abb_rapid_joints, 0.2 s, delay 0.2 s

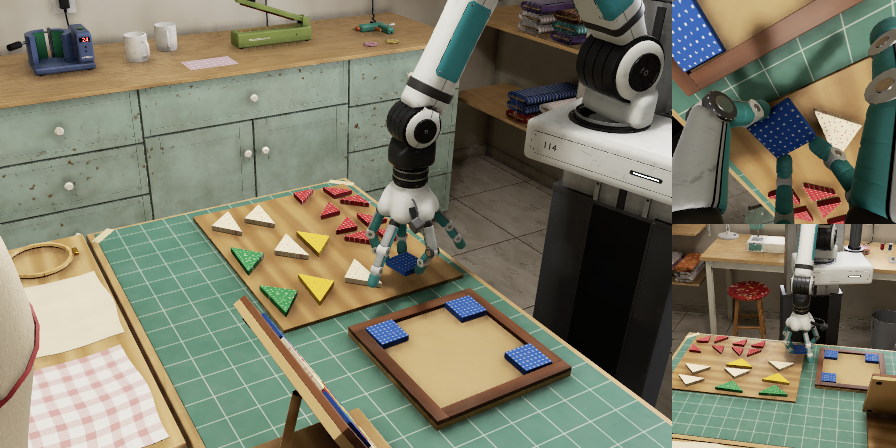R joints 20 28 125 0 26 76, 453 -140 69, 0 0 -100, -9 -100 0, 55, tips 0 -36 147, 105 -34 136, 21 29 146, -20 28 147, -105 -34 136. Torso joints 767. Base. Camera 1314 585 727, -61 -64 -47, -73 69 1
MoveAbsJ [19.5,28.5,125.4,-0.4,26.0,75.8], vmax, fine, tool0;
g_MoveTo 54.5;
Set_thumb [0.0,-35.6,146.7];
Set_index [104.5,-33.7,135.8];
Set_middle [20.9,28.7,146.3];
Set_ring [-20.0,28.4,146.5];
Set_little [-104.9,-34.0,135.7];
Set_torso [767.5];
Set_base [0.0,0.0,0.0];

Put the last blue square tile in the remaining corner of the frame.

MoveAbsJ [5.6,31.8,116.2,0.4,32.1,59.2], vmax, fine, tool0;
g_MoveTo 40.0;
Set_thumb [0.0,-31.8,145.7];
Set_index [101.5,-33.0,138.3];
Set_middle [20.1,27.1,146.4];
Set_ring [-18.6,25.4,145.8];
Set_little [-101.8,-33.5,138.0];
Set_base [0.1,0.0,0.0];
